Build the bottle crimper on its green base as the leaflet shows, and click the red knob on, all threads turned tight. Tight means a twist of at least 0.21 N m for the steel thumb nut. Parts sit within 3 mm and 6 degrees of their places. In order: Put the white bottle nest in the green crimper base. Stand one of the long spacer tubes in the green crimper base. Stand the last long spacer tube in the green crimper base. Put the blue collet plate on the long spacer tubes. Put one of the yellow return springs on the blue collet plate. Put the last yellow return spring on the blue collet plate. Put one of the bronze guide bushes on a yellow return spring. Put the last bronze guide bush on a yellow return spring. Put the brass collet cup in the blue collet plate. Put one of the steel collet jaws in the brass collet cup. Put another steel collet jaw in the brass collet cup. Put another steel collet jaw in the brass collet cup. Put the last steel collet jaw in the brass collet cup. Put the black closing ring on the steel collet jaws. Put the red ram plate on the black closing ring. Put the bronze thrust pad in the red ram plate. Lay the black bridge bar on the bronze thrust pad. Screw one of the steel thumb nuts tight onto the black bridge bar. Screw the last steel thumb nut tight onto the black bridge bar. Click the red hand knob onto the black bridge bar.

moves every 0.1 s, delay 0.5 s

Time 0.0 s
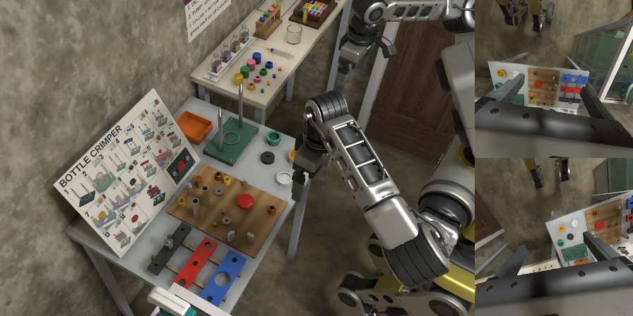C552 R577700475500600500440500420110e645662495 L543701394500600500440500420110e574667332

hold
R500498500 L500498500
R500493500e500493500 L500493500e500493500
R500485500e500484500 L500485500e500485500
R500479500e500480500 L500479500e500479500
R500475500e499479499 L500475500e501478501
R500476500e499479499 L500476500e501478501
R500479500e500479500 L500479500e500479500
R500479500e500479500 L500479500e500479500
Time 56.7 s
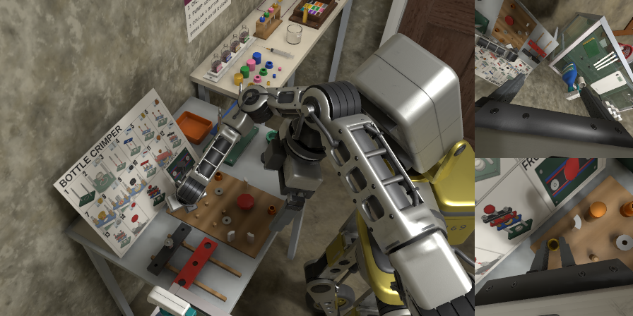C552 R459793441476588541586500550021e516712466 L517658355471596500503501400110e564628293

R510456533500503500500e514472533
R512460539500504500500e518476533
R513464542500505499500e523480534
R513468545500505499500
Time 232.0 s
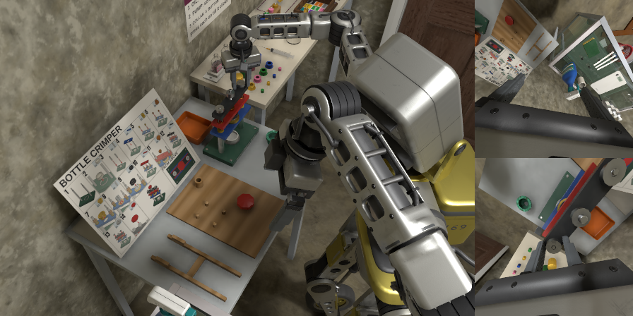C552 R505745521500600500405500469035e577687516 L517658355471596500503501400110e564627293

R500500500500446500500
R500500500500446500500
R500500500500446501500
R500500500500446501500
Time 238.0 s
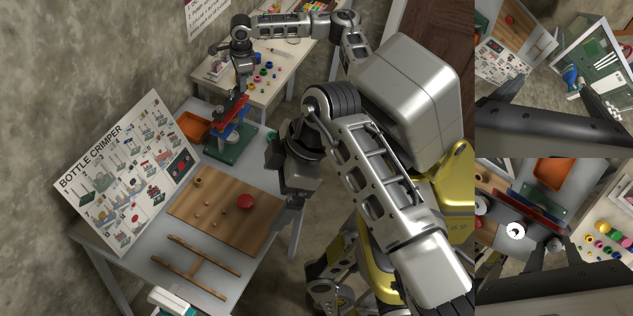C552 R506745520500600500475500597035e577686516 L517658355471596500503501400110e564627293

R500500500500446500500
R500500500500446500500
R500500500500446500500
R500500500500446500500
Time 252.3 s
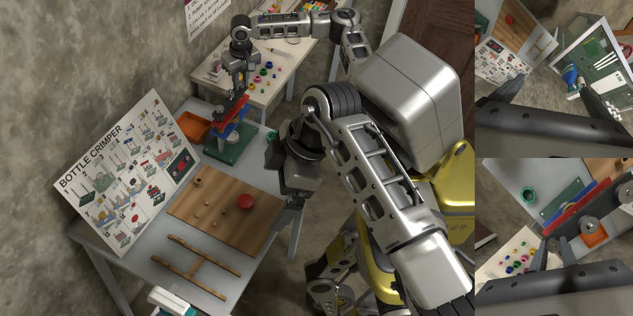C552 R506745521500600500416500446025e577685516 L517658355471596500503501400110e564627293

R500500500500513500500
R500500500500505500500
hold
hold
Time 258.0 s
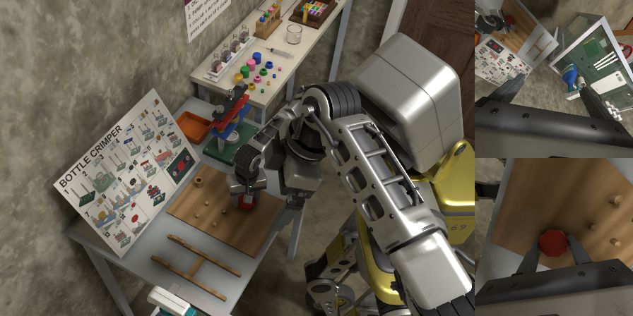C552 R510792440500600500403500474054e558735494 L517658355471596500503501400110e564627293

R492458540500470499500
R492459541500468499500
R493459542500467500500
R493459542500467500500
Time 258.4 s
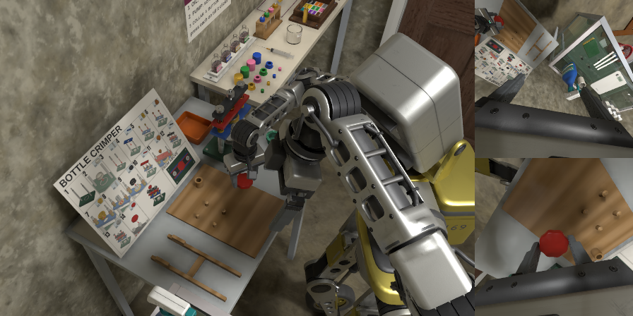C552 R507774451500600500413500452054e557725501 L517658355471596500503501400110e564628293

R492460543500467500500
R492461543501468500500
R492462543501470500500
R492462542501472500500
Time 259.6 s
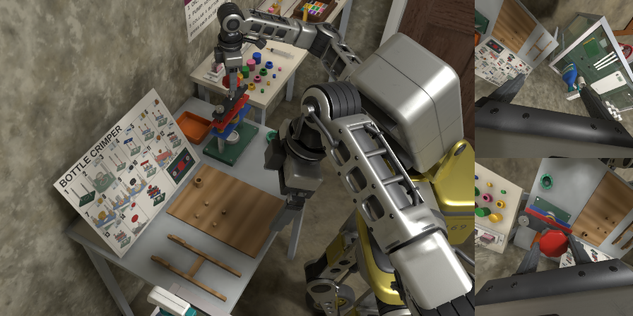C552 R498725502500600499519499402054e564696514 L517658355471596500503501400110e564628293

hold
R499503500
R499506499
R499509499
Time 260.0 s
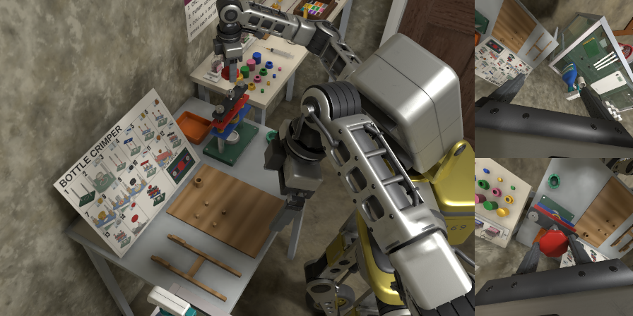C552 R497721507500600500526500403054e563695513 L517658355471596500503501400110e564628293

R500511500
R500514500
R500516500
R500517500
R500517500
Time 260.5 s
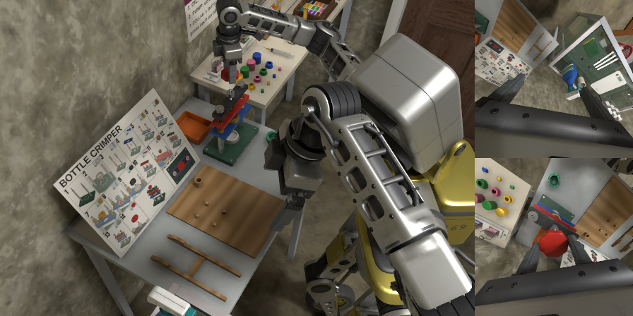C552 R497722507500600500526500403054e564695514 L517658355471596500503501400110e564628293

R500515500
R500512500
hold
R500502500
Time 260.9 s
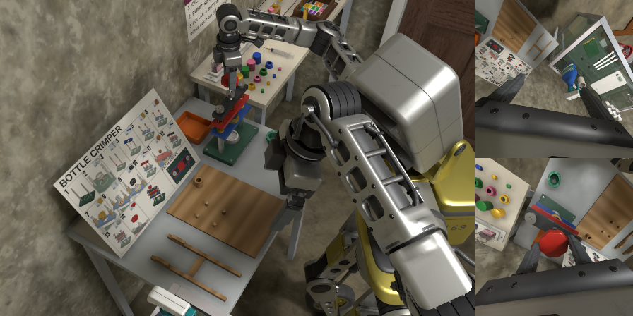C552 R497729507500600500525500403054e566695514 L517658355471596500503501400110e564628293

hold
hold
R500504500
R499507500
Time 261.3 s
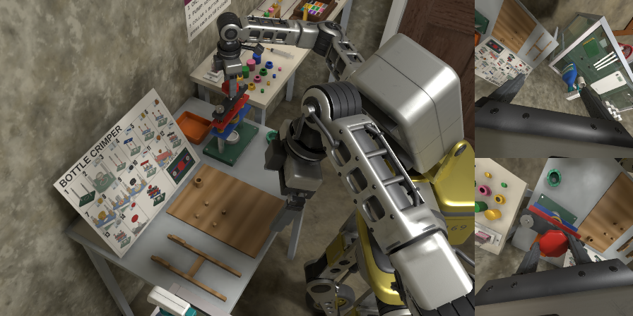C552 R497735507500600500526500403054e567695514 L517658355471596500503501400110e564628293

R500510500
R500513501
R499513501501499499500
hold
hold
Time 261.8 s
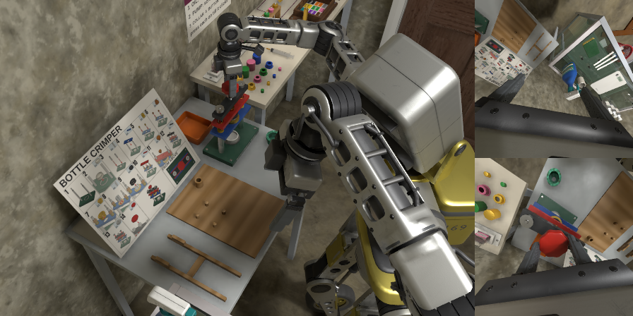C552 R497735507499600500525500403054e568695515 L518658354471596500503501400110e564628293

R499509501
R499505501
R499501501
R499497501
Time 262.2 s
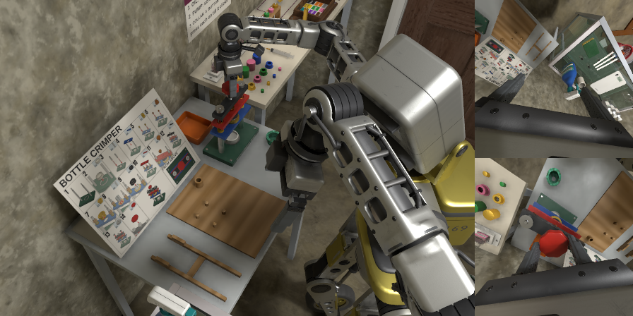C552 R497735507499600499526499403054e568695515 L518658354470596500503501400110e564628293

R499496501
hold
hold
R500500500500500500500
hold
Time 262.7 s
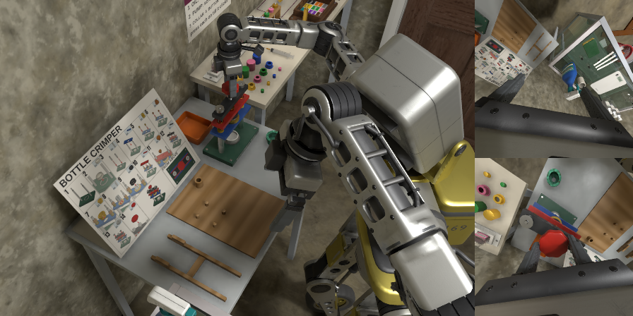C552 R497735507500600499526499403054e567695514 L517658355471596500503501400110e564628293

hold
hold
R500500500500500500516
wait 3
R500496500
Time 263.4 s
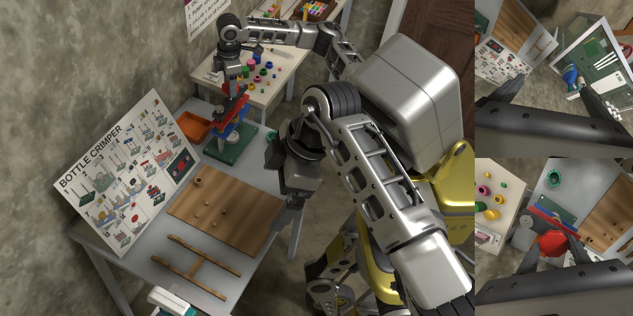C552 R497735507501600499526499403054e567695514 L517658355471596500503501400110e564628293

R500485500501500501500
R503477498
R512477493
R522479487
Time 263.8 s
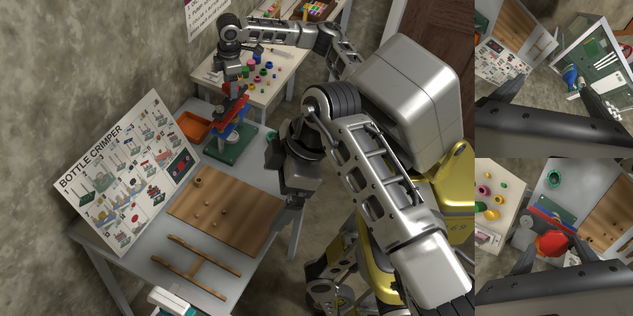C552 R497735507501600499526499403070e567695514 L517658355471596500503501400110e564628293

R533480482
R537482479
R535485480
R529489483
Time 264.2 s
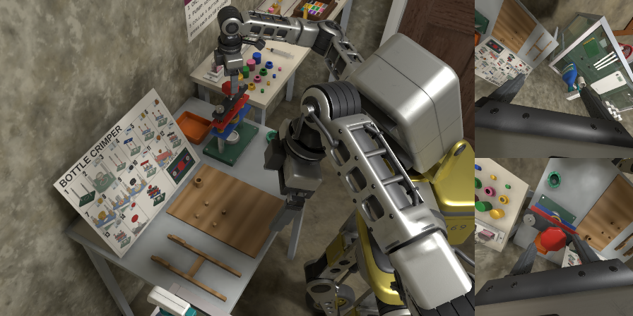C552 R498728506500600500526500403070e567695514 L517658355471596500503501400110e564628293

R522493487
R514496491
R506498496
hold
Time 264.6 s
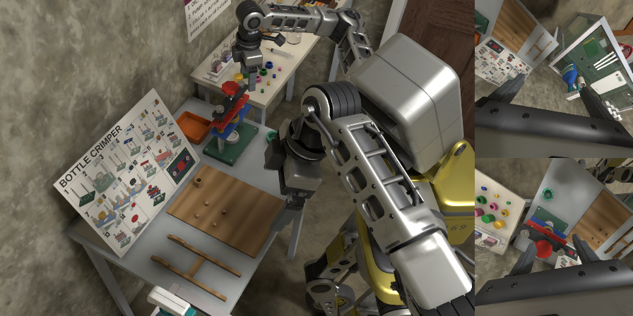C552 R512720498499600501526501403070e578686516 L517658355471596500503501400110e564628293

hold
hold
hold
hold
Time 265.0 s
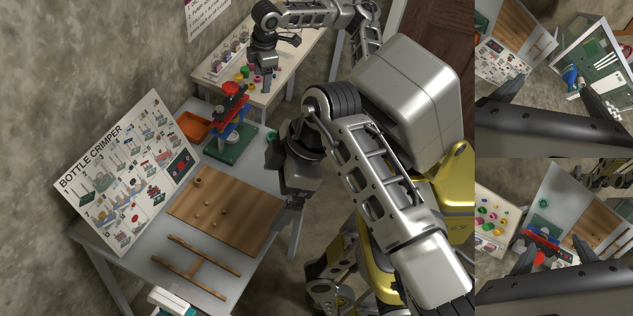C552 R521717493500600501526501403070e587678515 L517658355471596500503501400110e564628293

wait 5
R501500500
hold
R500500500
hold
hold
hold
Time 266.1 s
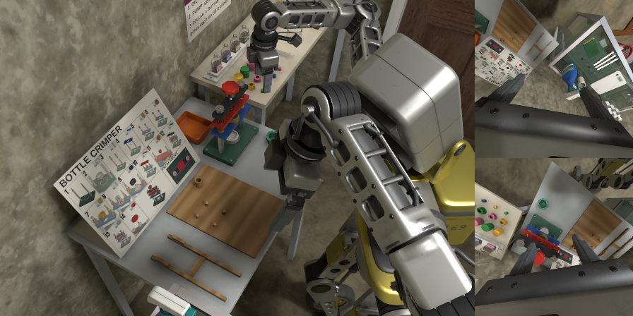C552 R521717493500600500526500403070e588678515 L517658355471596500503501400110e564628293

hold
hold
hold
hold
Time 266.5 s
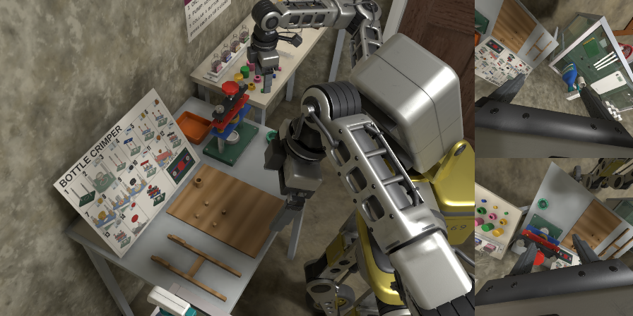C552 R521717493500600500526500403070e588678515 L517658355471596500503501400110e564628293

done
